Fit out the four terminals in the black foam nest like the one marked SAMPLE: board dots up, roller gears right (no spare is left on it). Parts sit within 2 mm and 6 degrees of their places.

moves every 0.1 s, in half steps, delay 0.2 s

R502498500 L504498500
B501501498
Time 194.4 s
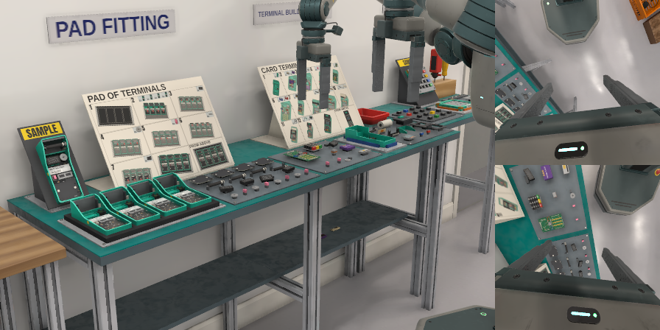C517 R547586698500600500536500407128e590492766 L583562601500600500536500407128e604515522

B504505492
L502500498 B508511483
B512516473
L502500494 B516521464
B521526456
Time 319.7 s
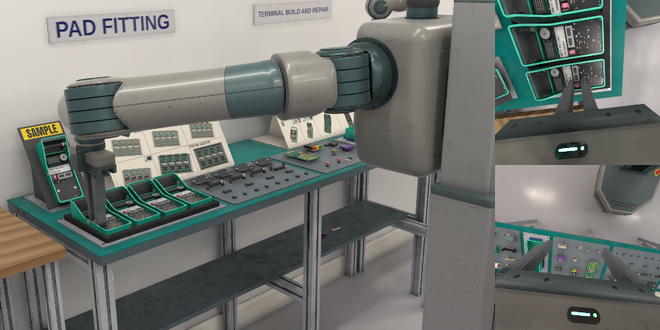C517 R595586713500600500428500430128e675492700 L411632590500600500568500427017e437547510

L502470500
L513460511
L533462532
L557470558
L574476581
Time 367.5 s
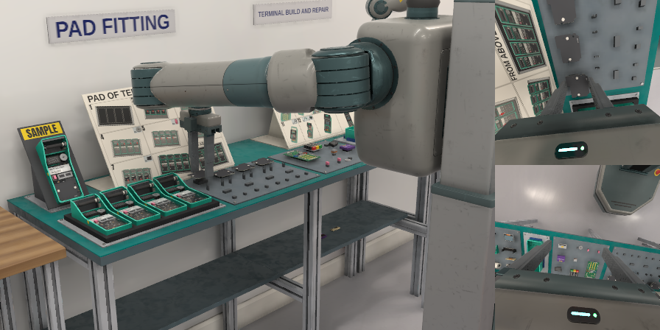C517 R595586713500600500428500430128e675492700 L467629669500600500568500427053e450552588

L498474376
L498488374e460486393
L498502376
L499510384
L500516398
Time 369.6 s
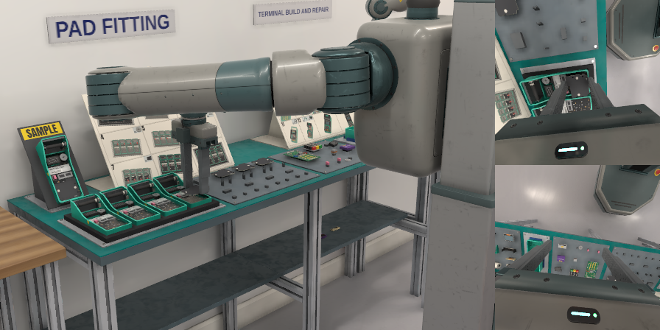C517 R595586713500600500428500430128e675492700 L466626628500600500569500427053e436548549

L502518498
L500512498
hold
hold
L500500498
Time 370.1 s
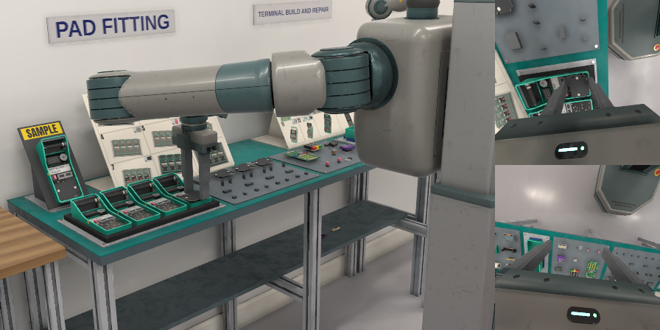C517 R595586713500600500428500430128e675492700 L466630628500600500568500427053e436551550

hold
hold
L500498498500500500510
L500498498500500500508
hold
hold
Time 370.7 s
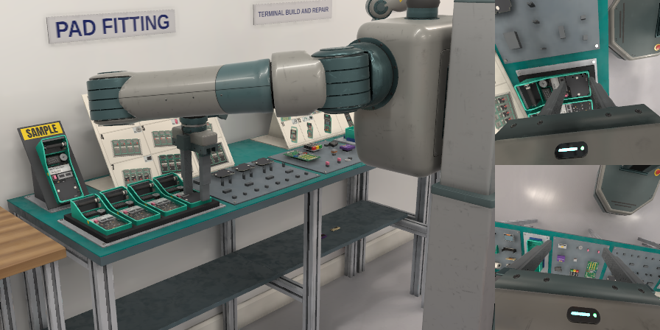C517 R595586713500600500428500430128e675492700 L466631628500600500568500427063e436551550

L500488498
L500470498
L505460514
L513464541
L524476574
L528486602
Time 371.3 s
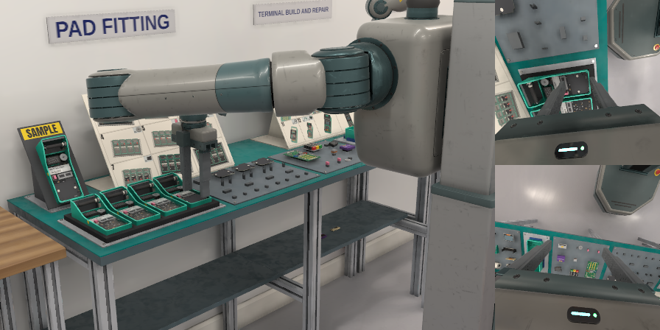C517 R595586713500600500428500430128e675492700 L466628629499600500568500427061e436549550

L533490618
L534494626e542498625
L536498628
L536502628502500500500
L536506628
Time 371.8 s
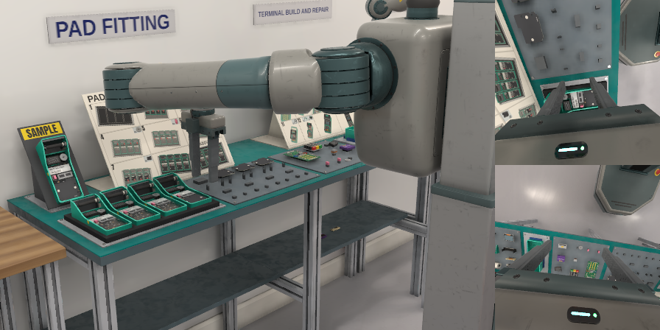C517 R595586713500600500428500430128e675492700 L471624648500600499568499427061e441548569

L536512626
L533514620
L530516608
L525516588
L517514565
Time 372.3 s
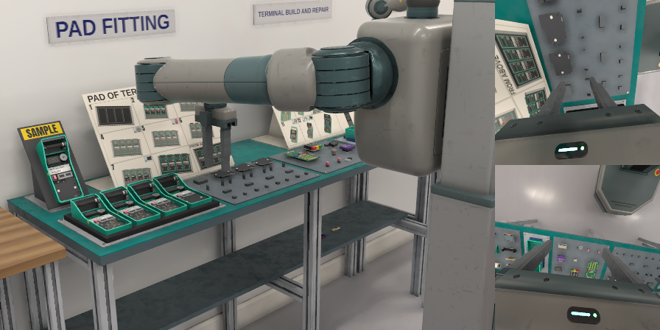C517 R595586713500600500428500430128e675492700 L478626674500600499568499427061e453550593

L511510539
L504504520
hold
hold
hold
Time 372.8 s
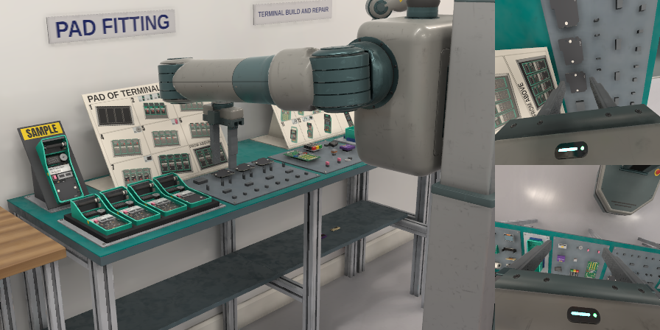C517 R595586713500600500428500430128e675492700 L482629687500600499568499427061e463552605

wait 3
L500510498
L500524500
L500532500
L500528500
L500518498
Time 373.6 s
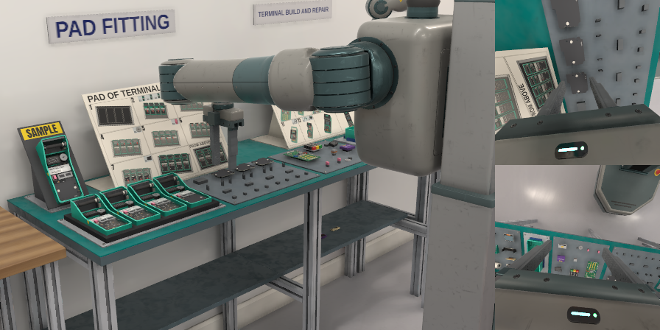C517 R595586713500600500428500430128e675492700 L482630688500600500568500427061e463553605

hold
hold
hold
L502498498500500500489
hold
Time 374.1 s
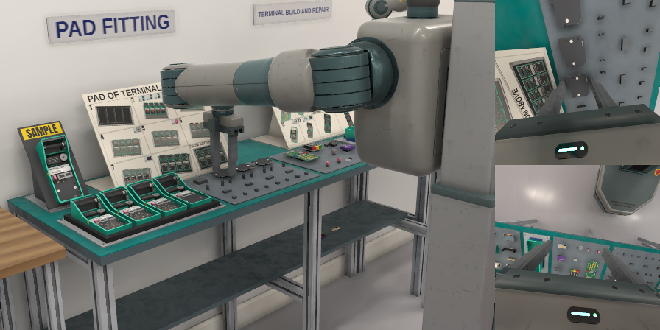C517 R595586713500600500428500430128e675492700 L482634688500600500568500427061e464555605

hold
hold
L500496498500500500496
L500484498
L497472492
L488462471
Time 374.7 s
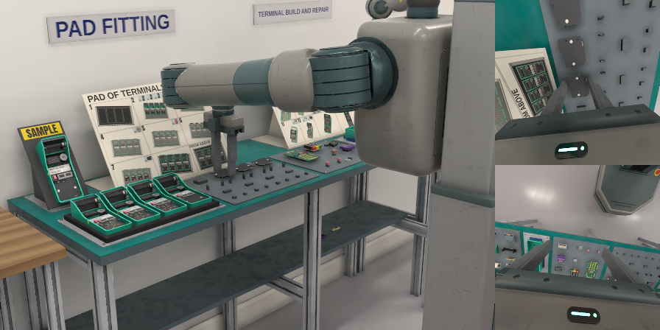C517 R595586713500600500428500430128e675492700 L482634688500600500568500427053e464555606

L478462444
L466464416
L458464397
L453464385
L453466379
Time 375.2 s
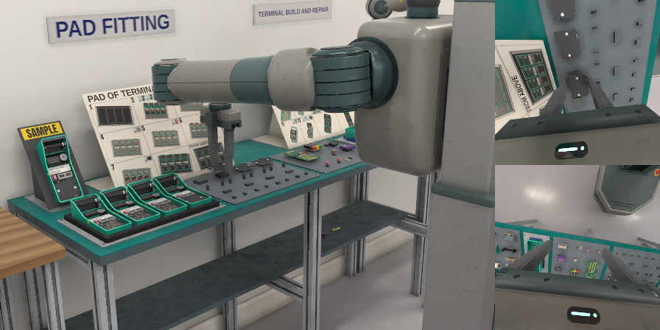C517 R595586713500600500428500430128e675492700 L479628682499600500568500427053e458551599

L452468377
L450472377
L450476377
L450484377e457486385
L450496377e463490382
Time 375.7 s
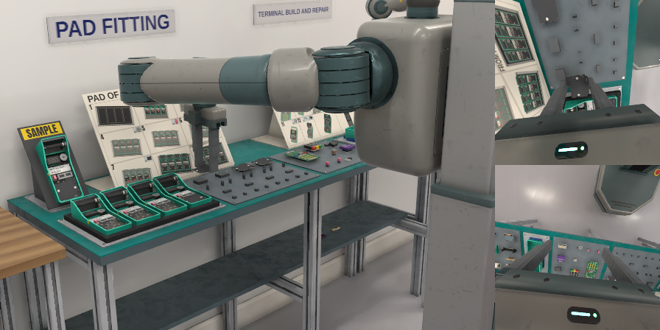C517 R595586713500600500428500430128e675492700 L470622658500600500568501426053e444547577

L450506377
L450516377
L453520379
L455524389
L462522403
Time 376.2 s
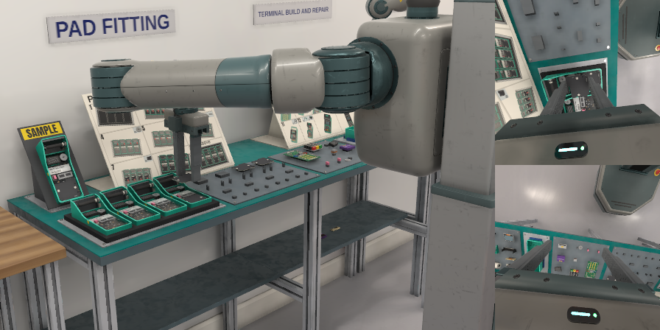C517 R595586713500600500428500430128e675492700 L459621634500600500568500426053e436546553

L470518426
L480512447
L490506471500498500500
L495502484
L500500494
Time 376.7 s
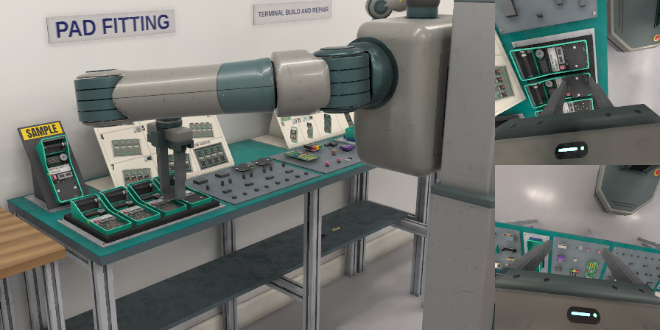C517 R595586713500600500428500430128e675492700 L452626616500600500568500426053e435548534

L500500498500500500500
hold
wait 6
L502504498
L502512498
L502518498500502500500
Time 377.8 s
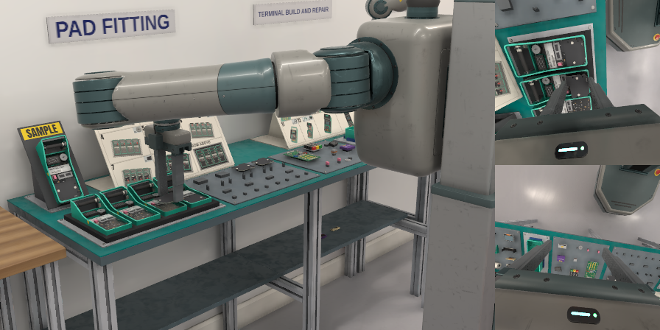C517 R595586713500600500428500430128e675492700 L451626615500600500568500427053e435548532

L502520500
L502516500
L502512498
L500508498
hold
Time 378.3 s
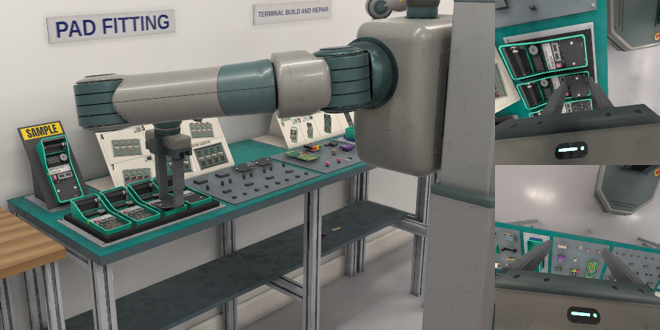C517 R595586713500600500428500430128e675492700 L451630615500600500568500426053e435550532

hold
hold
L502498498
hold
L502498498500500500510
L500498498500500500508
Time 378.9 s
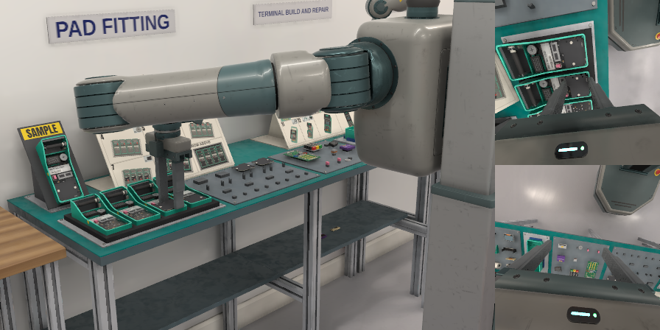C517 R595586713500600500428500430128e675492700 L451631615500600500568500426053e435550532

hold
hold
L500488498
L500470498
L509460513
L523462540e500482548
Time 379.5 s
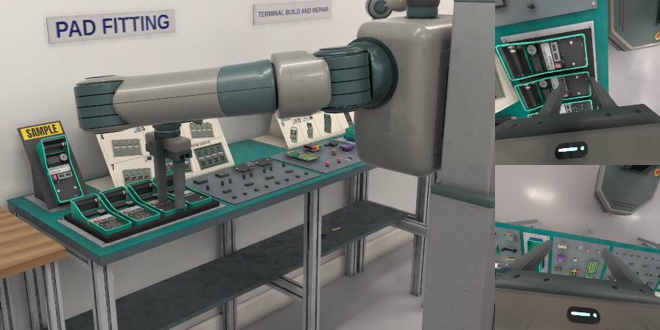C517 R595586713500600500428500430128e675492700 L451631615500600500568500426061e435550532

L540470571e502486584
L552476598e506486610
L561480612
L565480619
L565482621
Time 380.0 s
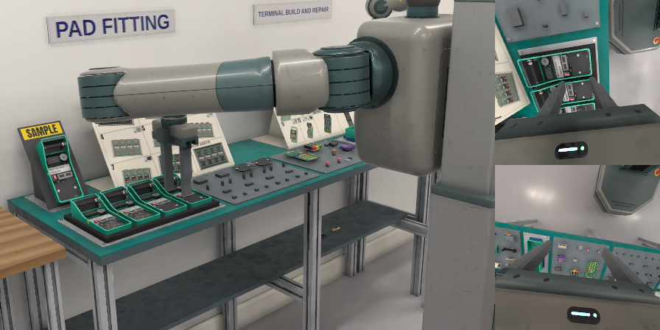C517 R595586713500600500428500430128e675492700 L456624624500600500568500426061e435547542

L565488621
L568494623
L568500623
L568504623
L565508621
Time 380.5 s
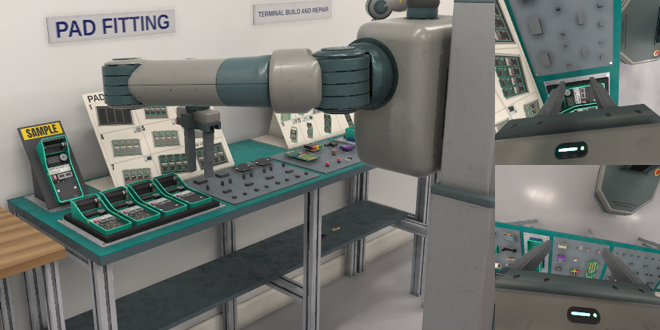C517 R595586713500600500428500430128e675492700 L469621648500600499568499426061e441547569

L565510621
L565512621
L565514621
L563518621
L561520616
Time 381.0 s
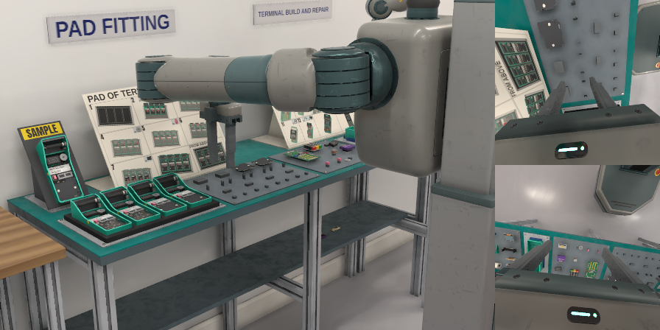C517 R595586713500600500428500430128e675492700 L482623674501600499568499426061e454549594

L556520604
L545518585504500502500
L533514562
L519508537
L509502517
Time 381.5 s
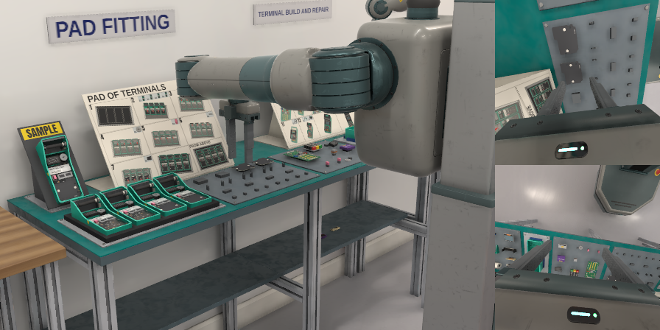C517 R595586713500600500428500430128e675492700 L495628696501600499568499426061e473552615

L502500506
hold
hold
hold
hold
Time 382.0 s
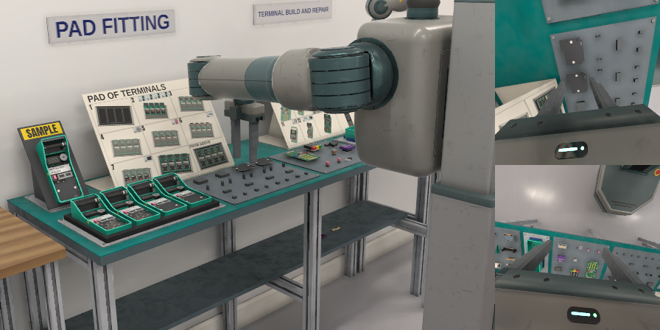C517 R595586713500600500428500430128e675492700 L497629702500600500568500426061e478552619

hold
L500510498
L500522500500498500500
L500530500
L500528500
L500518500
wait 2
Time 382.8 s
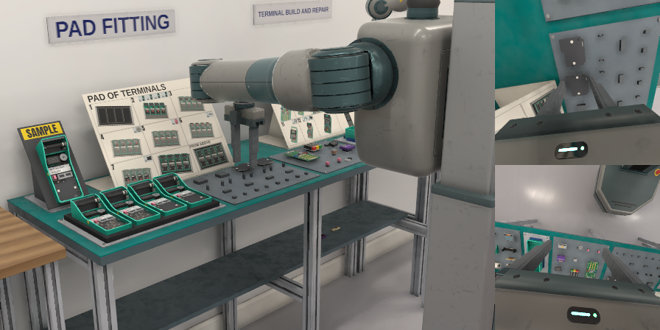C517 R595586713500600500428500430128e675492700 L497633702500600500568500427061e479555619

hold
L500498496500500500489
hold
hold
hold
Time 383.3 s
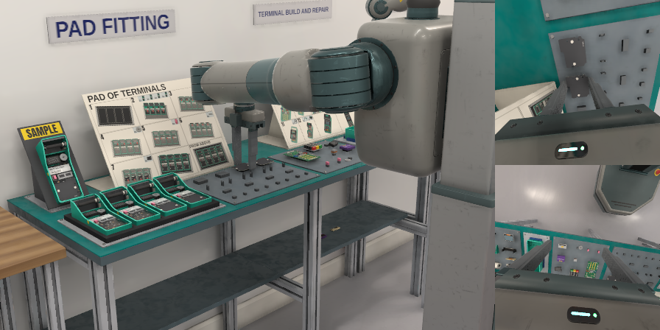C517 R595586713500600500428500430128e675492700 L497634702500600500568500427053e479556619

L502496498500500500496
L500484498
L498470494
L484464473
L470464446
L451468415
L440468396
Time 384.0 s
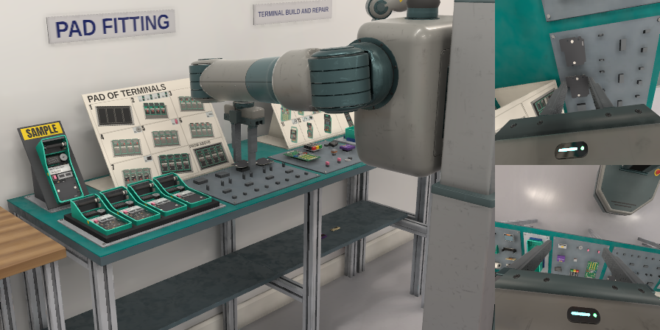C517 R595586713500600500428500430128e675492700 L496631702500600500568500427053e478554618

L433468385
L431470381
L431472379
L431472379
L431474379e429478389
